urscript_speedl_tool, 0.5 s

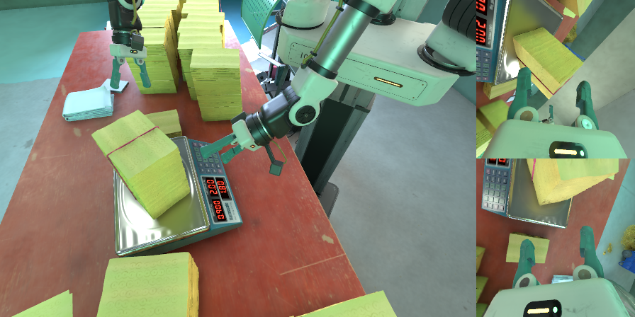R -269 396 537, -6 86 -51, -64 -43 -64, 72. L -36 409 317, -82 54 -20, -42 -80 -43, 72. Camera 708, 2 80 60, 100 -2 0

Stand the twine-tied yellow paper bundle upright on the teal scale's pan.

speedl(in_tool([-0.003, -0.026, -0.037, 0.00, 0.00, 0.00]), a=5) # right
rq_move(0) # right
speedl(in_tool([-0.006, -0.007, -0.043, 0.00, 0.00, 0.00]), a=5) # left
rq_move(0) # left
